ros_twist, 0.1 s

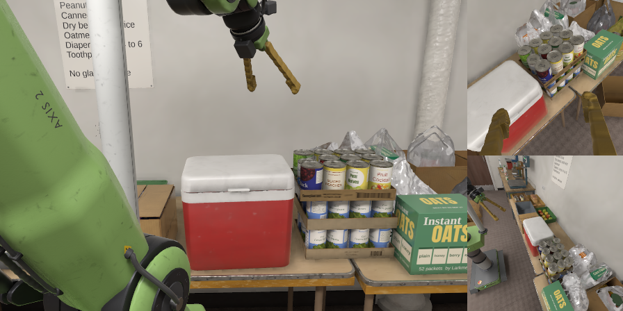R 283 457 1342, 37 60 -71, 85 -53 -1, 96. Camera 186 -368 1412, 0 96 -28, 100 -1 -2

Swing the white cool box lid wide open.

twist: {linear: {x: -0.063, y: 0.121, z: -0.173}, angular: {x: -0.31, y: 0.06, z: 0.27}}
gripper: {position: 0.096}
